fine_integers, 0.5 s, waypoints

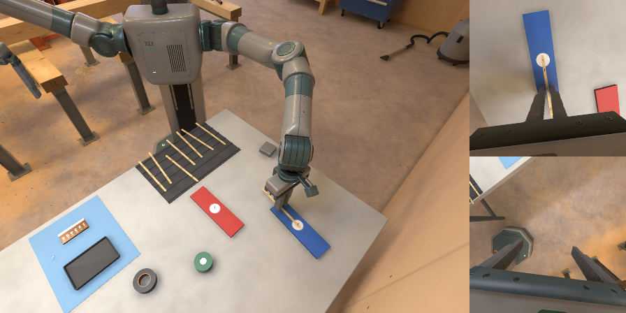R 420 -458 1088, 0 0 -100, 0 -100 0, 128. L 776 387 879, 0 0 -100, 54 -84 0, 15. Base. Camera 1165 210 1608, -63 5 -77, 8 100 0
42009,-45801,108762,-31396,-9,42,12800,77595,38736,87909,-30132,-8828,-17,1510,0,0,0

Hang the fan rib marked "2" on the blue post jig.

41981,-45807,108767,-31401,-10,24,12800,71487,33703,91451,-29956,-9584,8,1510,-3,1,-3
